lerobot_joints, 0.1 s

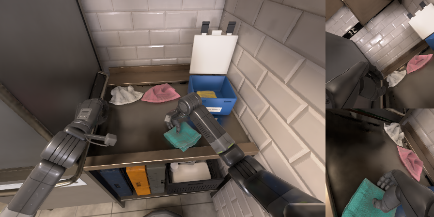R joints 34 14 -31 89 30 -87 -2, 493 -107 885, -19 -13 -97, 81 54 -23, 38, tips 15 20 124, 21 73 125, 4 73 125, -12 74 122, -27 76 110. L joints 13 34 -24 137 -3 -66 40, 463 179 1072, 61 -5 -79, -78 7 -62, 18, tips 15 -30 124, 21 -63 125, 4 -64 125, -12 -64 122, -28 -66 109. Torso joints 382. Base. Head -6 46. Camera 72 -7 1476, 69 -7 -72, -10 -100 0
{"right_j1.pos": 34.0, "right_j2.pos": 14.4, "right_j3.pos": -31.0, "right_j4.pos": 88.8, "right_j5.pos": 30.4, "right_j6.pos": -87.2, "right_j7.pos": -1.6, "right_grip.pos": 39, "right_thumb_x.pos": 15.1, "right_thumb_y.pos": 20.4, "right_thumb_z.pos": 124.3, "right_index_x.pos": 20.9, "right_index_y.pos": 73.4, "right_index_z.pos": 125.2, "right_middle_x.pos": 4.1, "right_middle_y.pos": 73.3, "right_middle_z.pos": 125.5, "right_ring_x.pos": -12.3, "right_ring_y.pos": 74.0, "right_ring_z.pos": 121.6, "right_little_x.pos": -27.1, "right_little_y.pos": 76.0, "right_little_z.pos": 109.6, "left_j1.pos": 13.2, "left_j2.pos": 34.4, "left_j3.pos": -24.0, "left_j4.pos": 136.5, "left_j5.pos": -3.3, "left_j6.pos": -66.4, "left_j7.pos": 40.4, "left_grip.pos": 19, "left_thumb_x.pos": 15.2, "left_thumb_y.pos": -30.4, "left_thumb_z.pos": 124.2, "left_index_x.pos": 20.8, "left_index_y.pos": -63.2, "left_index_z.pos": 125.0, "left_middle_x.pos": 4.3, "left_middle_y.pos": -63.5, "left_middle_z.pos": 125.1, "left_ring_x.pos": -12.4, "left_ring_y.pos": -64.0, "left_ring_z.pos": 121.7, "left_little_x.pos": -27.9, "left_little_y.pos": -65.6, "left_little_z.pos": 109.4, "t1.pos": 382.3, "forward.pos": 0.0, "left.pos": 0.0, "turn_left.pos": 0.0, "pan.pos": -5.6, "tilt.pos": 45.7}

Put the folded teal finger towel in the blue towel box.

{"right_j1.pos": 33.9, "right_j2.pos": 14.4, "right_j3.pos": -31.1, "right_j4.pos": 88.5, "right_j5.pos": 30.4, "right_j6.pos": -86.7, "right_j7.pos": -1.7, "right_grip.pos": 40, "right_thumb_x.pos": 15.2, "right_thumb_y.pos": 20.3, "right_thumb_z.pos": 124.3, "right_index_x.pos": 20.9, "right_index_y.pos": 73.7, "right_index_z.pos": 125.2, "right_middle_x.pos": 4.1, "right_middle_y.pos": 73.3, "right_middle_z.pos": 125.4, "right_ring_x.pos": -12.2, "right_ring_y.pos": 74.1, "right_ring_z.pos": 121.6, "right_little_x.pos": -27.1, "right_little_y.pos": 76.2, "right_little_z.pos": 109.6, "left_j1.pos": 13.2, "left_j2.pos": 34.4, "left_j3.pos": -24.0, "left_j4.pos": 136.5, "left_j5.pos": -3.3, "left_j6.pos": -66.4, "left_j7.pos": 40.4, "left_grip.pos": 19, "left_thumb_x.pos": 15.1, "left_thumb_y.pos": -30.2, "left_thumb_z.pos": 123.8, "left_index_x.pos": 20.9, "left_index_y.pos": -63.2, "left_index_z.pos": 125.0, "left_middle_x.pos": 4.3, "left_middle_y.pos": -63.3, "left_middle_z.pos": 125.0, "left_ring_x.pos": -12.6, "left_ring_y.pos": -64.3, "left_ring_z.pos": 121.9, "left_little_x.pos": -27.8, "left_little_y.pos": -65.7, "left_little_z.pos": 109.4, "t1.pos": 382.4, "forward.pos": 0.0, "left.pos": -0.2, "turn_left.pos": 0.0, "pan.pos": -5.6, "tilt.pos": 45.8}
